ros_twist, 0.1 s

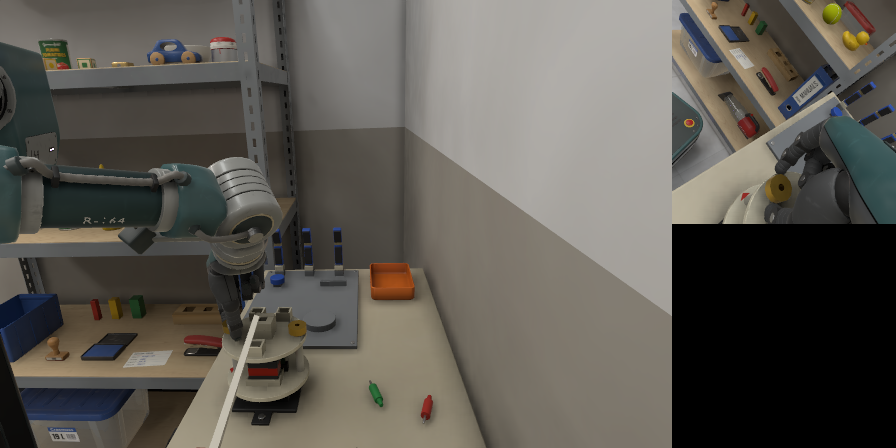R 380 -275 105, -1 1 -100, -9 100 1, 16, tips 12 25 124, 19 68 125, 7 44 72, -10 41 64, -21 41 57. Base. Camera 389 -794 397, 26 92 -30, 96 -29 -4

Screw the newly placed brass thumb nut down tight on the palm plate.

twist: {linear: {x: 0.000, y: 0.000, z: 0.000}, angular: {x: 0.00, y: 0.00, z: 0.00}}
gripper: {position: 0.007}
thumb: {thumb_x: -0.030, thumb_y: 0.029, thumb_z: 0.000}
index: {index_x: 0.027, index_y: -0.020, index_z: 0.000}
middle: {middle_x: 0.000, middle_y: 0.000, middle_z: 0.000}
ring: {ring_x: 0.000, ring_y: 0.000, ring_z: 0.000}
little: {little_x: 0.000, little_y: 0.000, little_z: 0.000}
cmd_vel: {linear: {x: 0.000, y: 0.000}, angular: {z: 0.00}}
